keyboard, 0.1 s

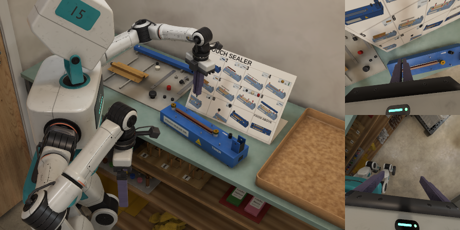R -105 985 881, 0 100 0, 0 0 -100, 128. L 140 1097 1507, -1 100 0, 63 1 -78, 5. Base. Camera 1250, 2 63 77, 100 -3 0

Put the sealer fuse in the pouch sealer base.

L> d7 r2 s11 x5
